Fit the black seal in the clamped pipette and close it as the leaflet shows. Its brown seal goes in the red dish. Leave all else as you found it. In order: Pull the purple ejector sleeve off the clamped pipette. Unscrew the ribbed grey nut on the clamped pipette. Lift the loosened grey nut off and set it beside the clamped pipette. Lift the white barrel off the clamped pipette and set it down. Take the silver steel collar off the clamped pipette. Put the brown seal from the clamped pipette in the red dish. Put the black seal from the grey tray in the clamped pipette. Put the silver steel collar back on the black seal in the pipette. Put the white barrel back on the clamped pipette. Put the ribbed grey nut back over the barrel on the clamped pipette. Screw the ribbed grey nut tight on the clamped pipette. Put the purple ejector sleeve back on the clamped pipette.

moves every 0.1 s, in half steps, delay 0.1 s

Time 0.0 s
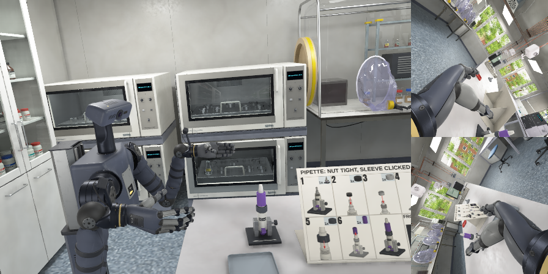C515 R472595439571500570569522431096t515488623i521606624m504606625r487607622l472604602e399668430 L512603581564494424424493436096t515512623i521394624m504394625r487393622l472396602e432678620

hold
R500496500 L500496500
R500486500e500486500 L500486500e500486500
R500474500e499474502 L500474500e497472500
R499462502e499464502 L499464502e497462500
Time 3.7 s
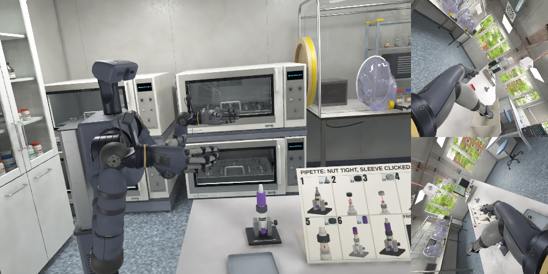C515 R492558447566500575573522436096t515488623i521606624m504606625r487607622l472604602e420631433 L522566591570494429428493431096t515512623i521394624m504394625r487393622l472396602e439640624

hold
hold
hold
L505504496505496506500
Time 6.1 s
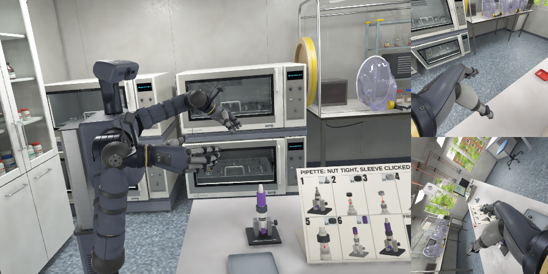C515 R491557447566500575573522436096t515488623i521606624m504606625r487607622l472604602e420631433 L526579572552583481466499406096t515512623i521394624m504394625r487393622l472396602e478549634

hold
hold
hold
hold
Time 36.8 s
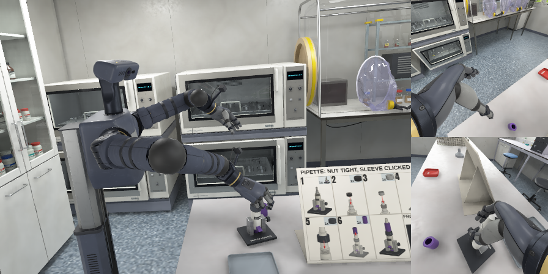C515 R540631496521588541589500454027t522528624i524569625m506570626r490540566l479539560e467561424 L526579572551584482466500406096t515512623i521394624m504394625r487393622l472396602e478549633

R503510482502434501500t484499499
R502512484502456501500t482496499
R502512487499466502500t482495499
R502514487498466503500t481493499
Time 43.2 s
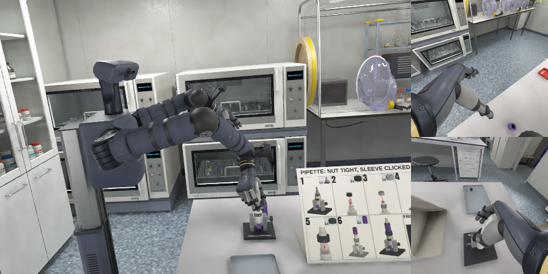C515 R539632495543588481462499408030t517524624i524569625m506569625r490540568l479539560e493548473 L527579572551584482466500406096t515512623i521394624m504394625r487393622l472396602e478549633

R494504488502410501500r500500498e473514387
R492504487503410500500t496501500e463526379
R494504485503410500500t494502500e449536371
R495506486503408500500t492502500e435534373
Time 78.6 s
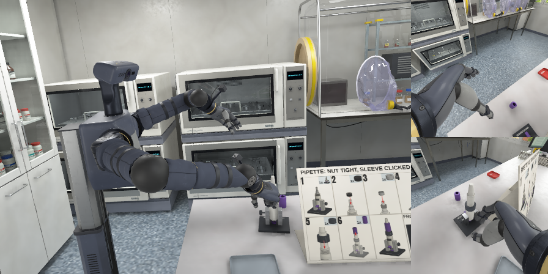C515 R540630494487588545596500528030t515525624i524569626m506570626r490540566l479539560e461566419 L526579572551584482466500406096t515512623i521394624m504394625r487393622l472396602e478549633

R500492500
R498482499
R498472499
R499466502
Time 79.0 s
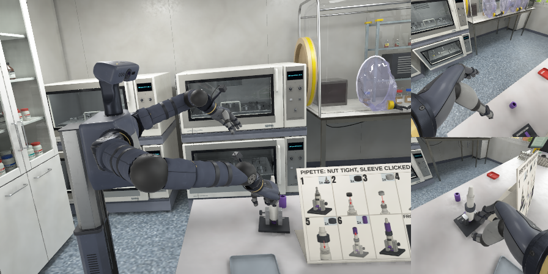C515 R540628494487588545596500528030t515525624i524569626m506570626r490540566l479539560e461565419 L527579572551584482466500406096t515512623i521394624m504394625r487393622l472396602e478549633

R500464503
R500464500500502500500
R498464499499514502500
R497466500499528502500
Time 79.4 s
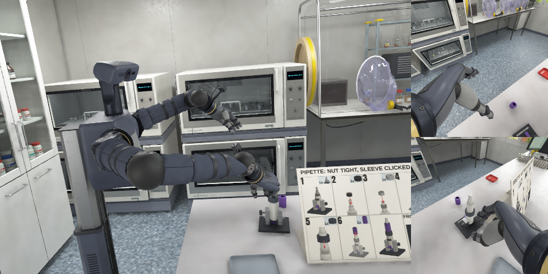C515 R540619494489588545597500523030t515525624i524569626m506570626r490540566l479539560e459562418 L527579572551584482466500406096t515512623i521394624m504394625r487393622l472396602e478549633

R494472501500540500500
R494482501500548500500
R496484499500552500500
R497484500500562500500
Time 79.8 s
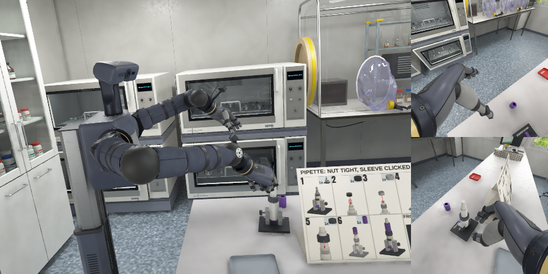C515 R539615494502589546600501494030t515525624i524569626m506570626r490540566l479539560e457559417 L526579572551584482466500406096t515512623i521394624m504394625r487393622l472396602e478549633

R496482502500570500500
R496480505500578500500
R495478506500586500500
R494478508500588500500
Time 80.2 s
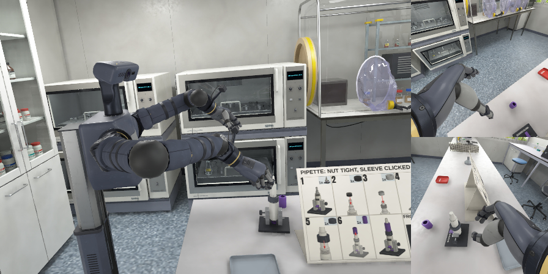C515 R539610493526588539582501443030t515525624i524569626m506570626r490540566l479539560e461557420 L526579571551584482466500406096t515512623i521394624m504394625r487393622l472396602e478549633

R495476506500586500500e576462585
R497480508499574502500
R498486506499554502500
R498494503499534502500
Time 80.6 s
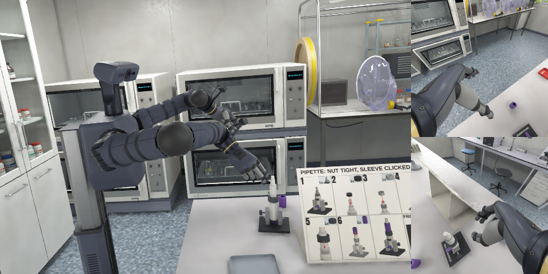C515 R539605494544588518537500407030t515525624i524569626m506570626r490540566l479539560e476550436 L527579572551584482466500406096t515512623i521394624m504394625r487393622l472396602e478549633

R497498500
hold
hold
R500500500
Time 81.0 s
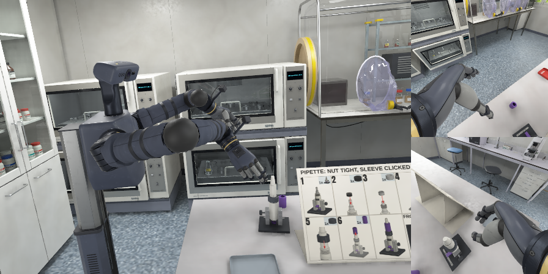C515 R539605494546588513527500404030t515525624i524569626m506570626r490540566l479539560e480549441 L526579571551584482466500406096t515512623i521394624m504394625r487393622l472396602e478549633

R502502501499496502500t500493500i500507499m500507499
R504508501500490500500t500488500i500512499m500511499
R507516500500482500500i500510500m500510500
R510522500500472500500
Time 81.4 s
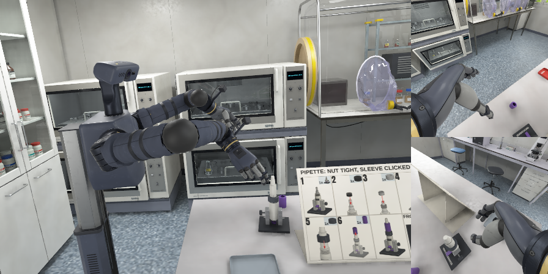C515 R540607494544588516534500406049t515515624i524579625m506579625r490540566l479539560e479550439 L526579572551584482466500406096t515512623i521394624m504394625r487393622l472396602e478549633

R510526500503466500500
R512528501503464500500
R512526501501464498500
R513526502501466498500
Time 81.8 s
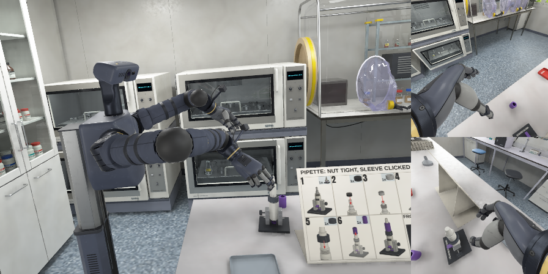C515 R542612495539588526555501416053t515513624i524581625m506581625r490540566l479539560e475553434 L526579572551584482466500406096t515512623i521394624m504394625r487393622l472396602e478549633

R513526502501466498500
R514526501501466498500
R514526501501466498500
R513526502503464500500
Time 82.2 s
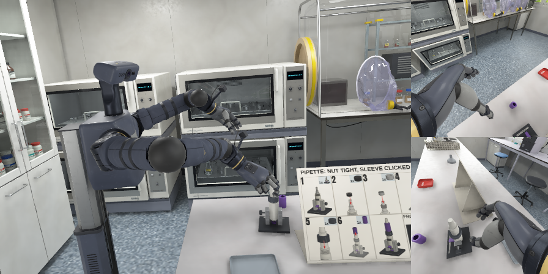C515 R545618496532588536575501434053t515513624i524581625m506581625r490540566l479539560e471557428 L526579572551584482466500406096t515512623i521394624m504394625r487393622l472396602e478549633

R513526502503464500500
R514528501500466500500e490508490
R514528501500466500500e492504491
R515526504501466498500e497502498
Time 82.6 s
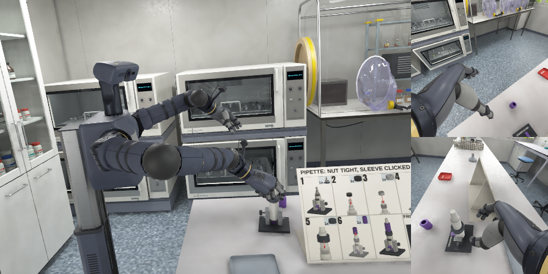C515 R548624497520588544590501456053t515513624i524581625m506581625r490540566l479539560e468560425 L526579572551584482466500406096t515512623i521394624m504394625r487393622l472396602e478549633

R513526502503466500500e500504500
R512524504503466500500
R510522503501472498500
R509516502500480500500
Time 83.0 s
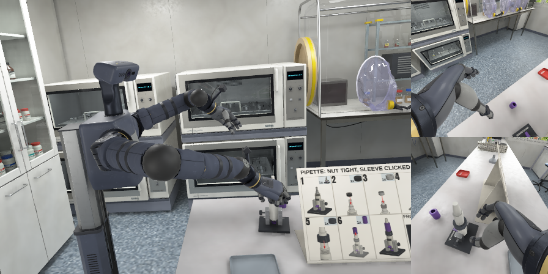C515 R550630498508587549599501483053t515513624i524581625m506581625r490540566l479539560e468561425 L526579572551584482466500406096t515512623i521394624m504394625r487393622l472396602e478549633

R507510500500486500500
Re502504501
hold
hold
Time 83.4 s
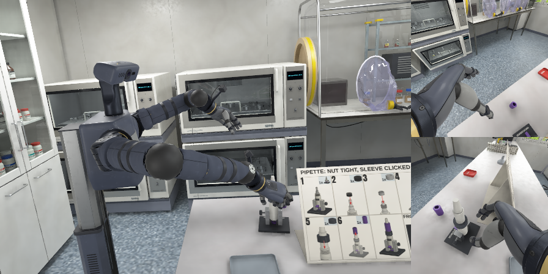C515 R551632498504587550599501489053t515513624i524581625m506581625r490540566l479539560e469561426 L527579572551584482466500406096t515512623i521394624m504394625r487393622l472396602e478550633

hold
hold
R503514520
R507530538501500498500
R509532544
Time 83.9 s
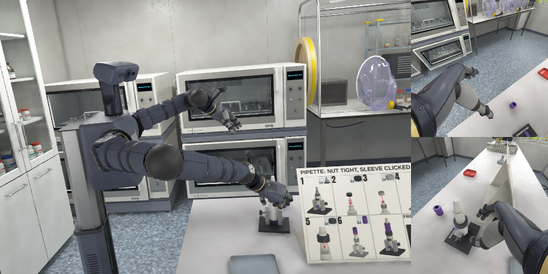C515 R551634500505587550599501489053t515513624i524581625m506581625r490540566l479539560e472563428 L526579571551584482466500406096t515512623i521394624m504394625r487393622l472396602e478550633

R507524540
R505514536
R503508532
R501504518
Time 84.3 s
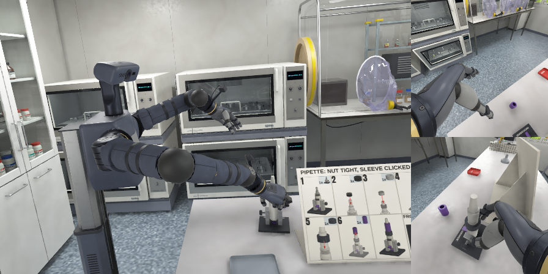C515 R553638508505586550599501489053t515513624i524581625m506581625r490540566l479539560e476566432 L527579572551584482466500406096t515512623i521394624m504394625r487393622l472396602e478550633

hold
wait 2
Rt500506500i500495500m500495500
hold
Ri500495500m500495500
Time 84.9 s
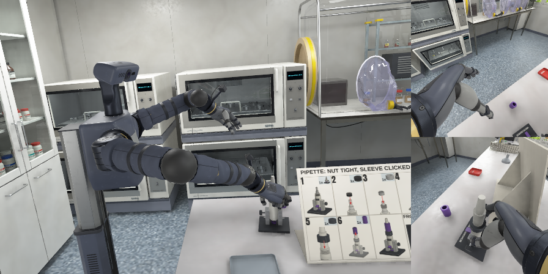C515 R553639511505586550599500489051t515514624i524580626m506580625r490540566l479539560e477567433 L526579572551584482466500406096t515512623i521394624m504394625r487393622l472396602e478550633

Rt500504500i500495500m500495500
Rt500504500i500495500m500495500
Ri500495500m500495500
Rt500504500i500494500m500495500
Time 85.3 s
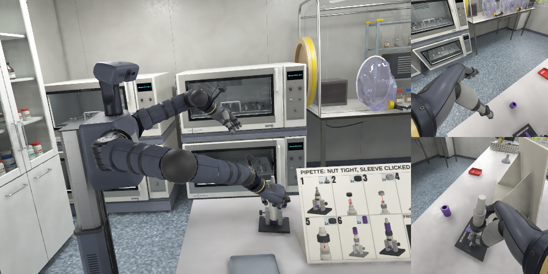C515 R553639511505586550599500489036t515521624i524572626m506572625r490540566l479539560e477567433 L526579572551584482466500406096t515512623i521394624m504394625r487393622l472396602e478550633

Rt500504500i500494500m500495500
Rt500504500i500494500m500495500
Rt500499500i500499500m500499500
Rt501513497i499493498m500494497r500500499l500500499
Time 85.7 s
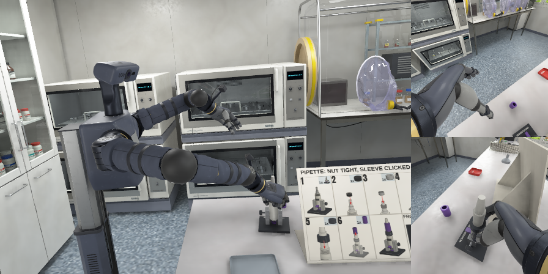C515 R553639511505586550599500489029t515523624i524567626m506567625r490540566l479539560e477567433 L527579572551584482466500406096t515512623i521394624m504394625r487393622l472396602e478550633

Rt502528491i498486495m500488494r500500497l500500497
Rt504537485i497481493m499483492
Rr500500497l501500497
Rt504536486i497481493m499483493r500500497l501501497
Rm500482493r500500497
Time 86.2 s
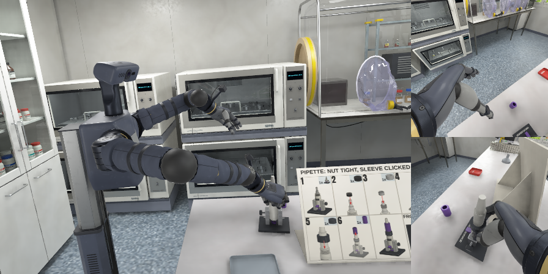C515 R553639511505586550599500489025t515526624i523566625m506566625r490540562l479539556e477567433 L526579572551584482466500406096t515512623i521394624m504394625r487393622l472396602e478550633

R500498500r500500497l500500498
R500494500r500500497l500500498
R500490500
R500486500
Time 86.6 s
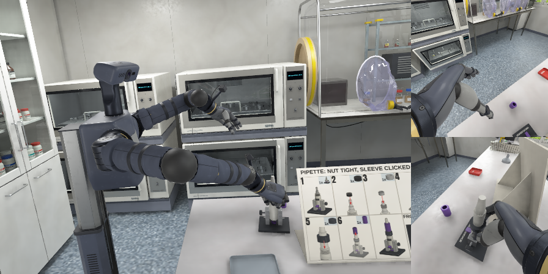C515 R553639511505587550599501489025t515525624i523566625m506566625r490540558l479540553e477567433 L527579572551584482466500406096t515512623i521394624m504394625r487393622l472396602e478550633

R500482500r500501498l500501499
R500478500
R497476500
R497478500t506536485r499501499l500501499
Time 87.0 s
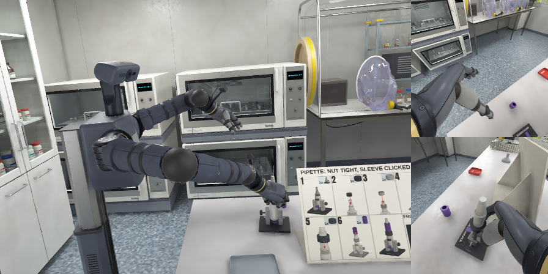C515 R554638511504587550599501489025t513525624i523565625m506566625r491541557l479541552e477566433 L527579571551584482466500406096t515512623i521394624m504394625r487393622l472396602e478550633

R497484500500500497500
hold
R496480499r500502499
hold
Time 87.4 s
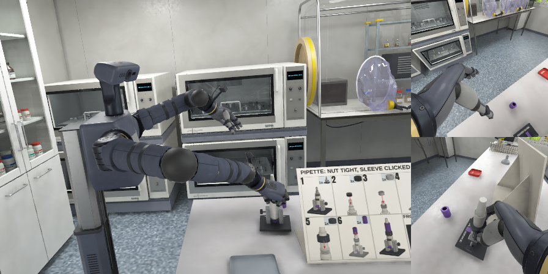C515 R554637511505587549599500489025t513525624i523565625m506566625r490542556l478542551e477566433 L527579572551584482466500406096t515512623i521394624m504394625r487393622l472396602e478550633

hold
R492490497500510500500
R488490496500520500500
R482490494501528498500
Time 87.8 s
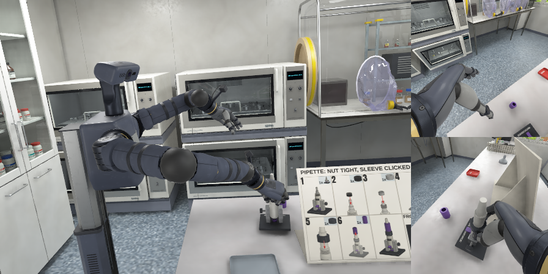C515 R553636510508587549599500484025t513525624i523565625m506566625r490543556l478542551e476566432 L527579572551584482466500406096t515512623i521394624m504394625r487393622l472396602e478550633

R479488494501534498500
R479486494500538500500t508536485m499482492
R479486494500538500500
R479488494501538498500
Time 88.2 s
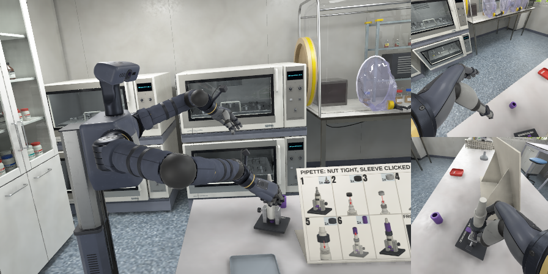C515 R550636509520587546591500459025t514525624i523565625m506566625r490543556l478542551e476570432 L527579571551584482466500406096t515512623i521394624m504394625r487393622l472396602e478550633

R479490494500538500500
R479490494500536500500
R479490494500536500500
R479490494500538500500e521498529
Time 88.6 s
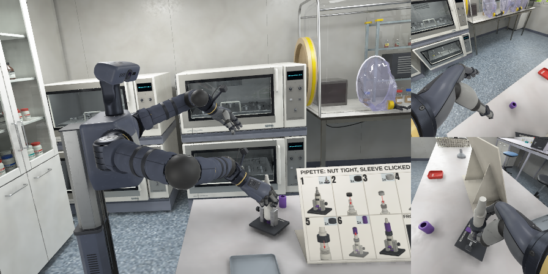C515 R547636507534586537573500432025t515525624i522565625m506566625r490543556l478542551e479572436 L527579571551584482466500406096t515512623i521394624m504394625r487393622l472396602e478550633

R480490497498538499500
R480490497498538499500
R479492494500538500500
R481490495500538500500
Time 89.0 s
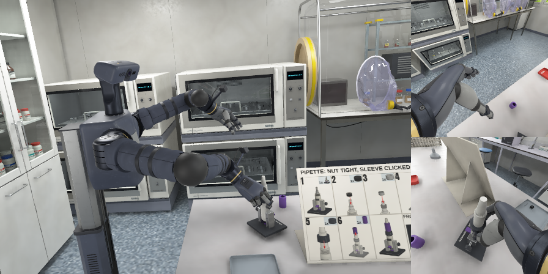C515 R543636505544586526550500414025t515525624i522565625m506566625r490543556l478542551e484573443 L527579572551584482466500406096t515512623i521394624m504394625r487393622l472396602e478549633

R481490495500538500500
R482490497500536500500
R485490496500536500500
R485490496500538500500e519486537
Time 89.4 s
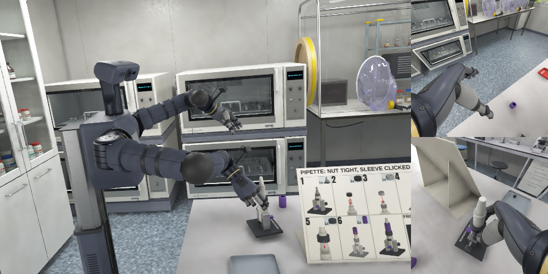C515 R541636504549586513524501403025t515525624i522566625m506566625r490543556l478542551e488576450 L527579571551584482466500406096t515512623i521394624m504394625r487393622l472396602e478549633

R485490496500538500500e522470544
R488488496500538500500t504536485e521468546
R490490497499538502500e518468546 Le500498500
R492488497500538500500e515466544
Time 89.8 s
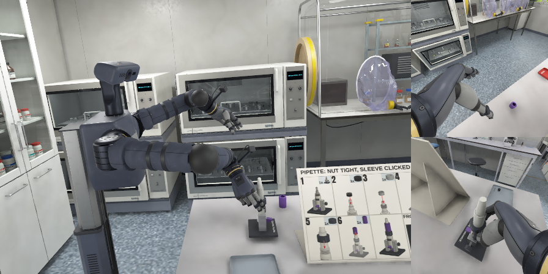C515 R539636502550587498495500400025t513525624i522565625m506566625r490543556l478542551e493570459 L527579572551584482466500406096t515512623i521394624m504394625r487393622l472396602e478549633

R495490496500536500500e513468545
R495488496500536500500e512468547
R495488496500538500500e509470542
R495490496500538500500e507472543
